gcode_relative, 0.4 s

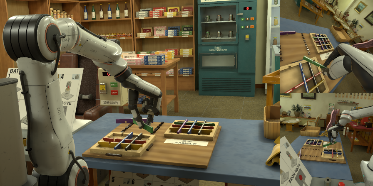R 511 -13 102, -3 0 -100, 72 -69 -2, 0, tips 21 52 176, 23 76 178, 9 62 92, -15 59 82, -31 59 74. Base. Camera -547 -558 464, 86 46 -21, 46 -89 -5

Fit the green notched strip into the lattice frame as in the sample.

G91 G1 X9.7 Y33.9 Z-0.9 A0.2 B0.2 C26.6 S0.0
